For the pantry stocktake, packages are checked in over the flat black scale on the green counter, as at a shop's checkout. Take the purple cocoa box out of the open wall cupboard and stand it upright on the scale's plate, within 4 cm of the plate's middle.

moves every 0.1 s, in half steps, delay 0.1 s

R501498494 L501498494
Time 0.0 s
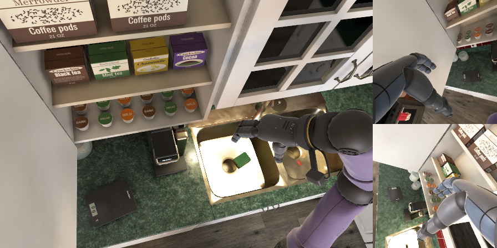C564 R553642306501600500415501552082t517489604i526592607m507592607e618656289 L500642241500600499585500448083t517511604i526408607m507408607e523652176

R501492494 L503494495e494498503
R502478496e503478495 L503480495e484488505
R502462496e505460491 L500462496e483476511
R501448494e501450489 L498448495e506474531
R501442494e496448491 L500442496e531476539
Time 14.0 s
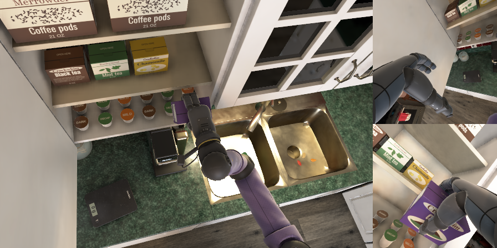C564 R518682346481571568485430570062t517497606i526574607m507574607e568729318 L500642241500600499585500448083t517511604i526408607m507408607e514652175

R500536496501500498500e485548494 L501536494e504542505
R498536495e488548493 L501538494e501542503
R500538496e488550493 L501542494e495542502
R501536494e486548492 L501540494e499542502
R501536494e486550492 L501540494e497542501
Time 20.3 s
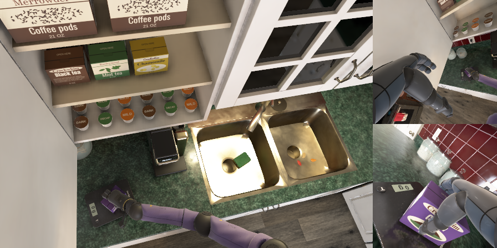C564 R446846309476596514423472557062t517497606i526574607m507574607e548795279 L500665241500600500585500448083t517511604i526408607m507408607e517677177

R501506498
R502496496
R504494497
hold
hold
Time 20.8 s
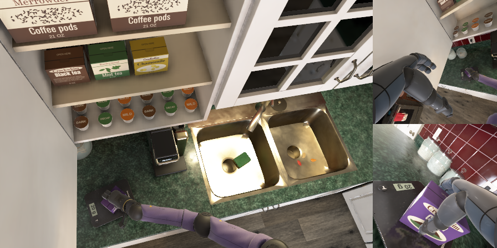C564 R446846309476596514423472557062t517497606i526574607m507574607e548795279 L500666240500600500585500448083t517511604i526408607m507408607e517677177

hold
hold
hold
R502500496
R502504496
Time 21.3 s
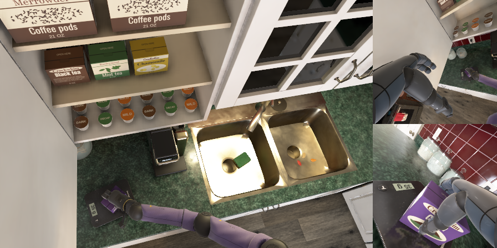C564 R446846309476596514423472557062t517497606i526574607m507574607e548795279 L500665241500600500585500448083t517511604i526408607m507408607e517677177

R504496497
R504494497
hold
hold
hold
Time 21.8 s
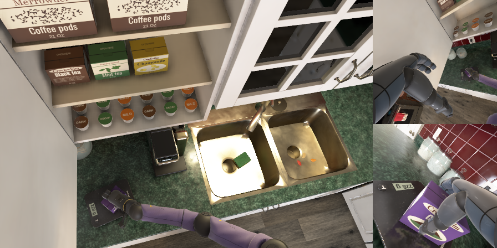C564 R446846309476596514423472557062t517497606i526574607m507574607e548795279 L500666241500600500585500448083t517511604i526408607m507408607e517677177

hold
Rt500517501i500489499m500496500
R501494498t500507501i500495500m500498500
Rt500499500i500501500m500501500
Rt500498500i500503500m500503500
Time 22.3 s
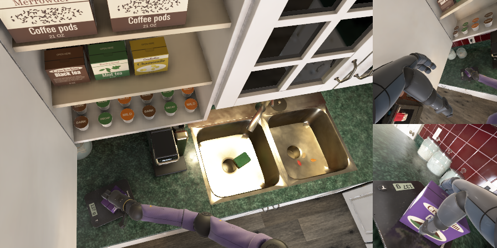C564 R446846309476596514423472557062t517496606i526574607m507574607e548795279 L500665241500600500585500448083t517511604i526408607m507408607e517677177

Rt500496500i500505500m500505500
R502494496t500495499i500518500m500516500
R502484496t500495499i500519499m500518499
R504474497t500496499m500512499
R504466497t500499499i500503499m500503499
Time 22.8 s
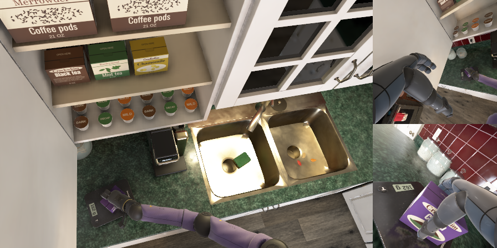C564 R445845309476596514423472557082t517490604i526590607m507590607e548795279 L500665240500600500585500448083t517511604i526408607m507408607e517677177

R505460496i500498500m500498500
R516454488
R531450476t500501501
R549448463
R559450452500498500500
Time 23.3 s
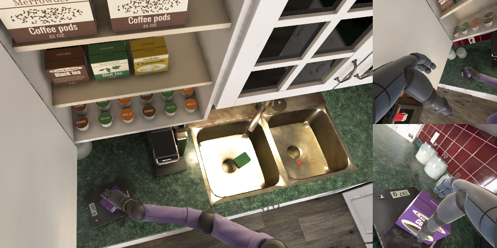C564 R449834306476596514423472558082t517489604i526592606m507592606e553798282 L500666241500600500585500448083t517511604i526408607m507408607e517677177

R555458457
R543466466
R524480481
R507490490
hold
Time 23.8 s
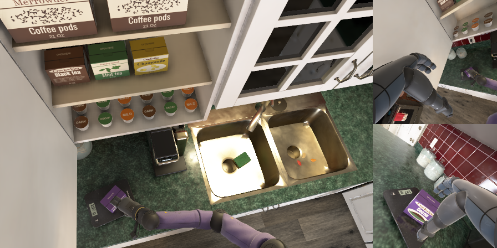C564 R461825298475596514423472557082t517489604i526592606m507592606e564804283 L500665240500600500585500448083t517511604i526408607m507408607e517677177

hold
hold
hold
R499498497
hold
hold
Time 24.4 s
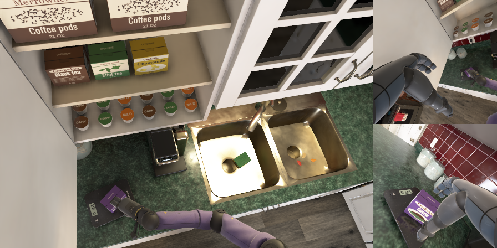C564 R461825297476596514423472557082t517489604i526592606m507592606e564804283 L500666241500600499585500448083t517511604i526408607m507408607e517677177

hold
hold
hold
hold
hold
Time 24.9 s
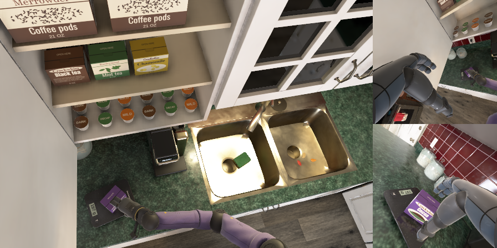C564 R461825297476596514423472557082t517489604i526592606m507592606e564804283 L500665241500600500585500448083t517511604i526408607m507408607e517677177

hold
hold
hold
hold
hold
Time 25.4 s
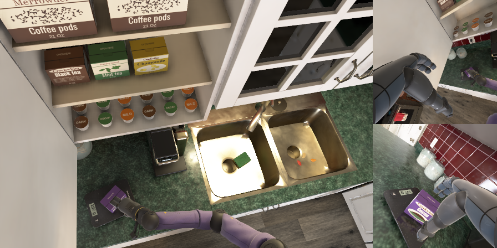C564 R461825297476596514423472557082t517489604i526592606m507592606e564804283 L500665241500600500585500448083t517511604i526408607m507408607e517677177

done
